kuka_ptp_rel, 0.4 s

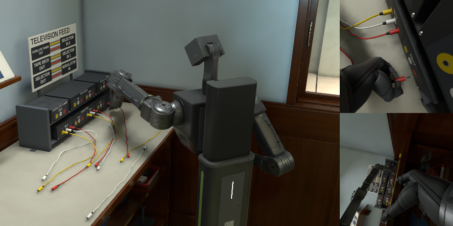R joints -49 10 7 127 131 -57 1, 244 -116 -5, 2 86 50, 98 8 -18, 81, tips 13 -11 103, 18 89 104, 4 90 105, -10 90 102, -23 87 86. L joints 106 18 -125 56 -80 66 13, 713 199 46, 77 -9 -63, 53 -45 72, 2, tips 14 -27 91, 16 -46 92, 6 -37 56, -8 -35 50, -18 -34 45. Torso joints 562. Base. Camera -1473 975 892, 83 -43 -36, -45 -89 3

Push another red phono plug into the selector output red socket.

L: PTP_REL {A1 -0.46, A2 0.64, A3 0.11, A4 -1.11, A5 0.05, A6 -0.18, A7 -1.56}
L: GRIP(0.3)
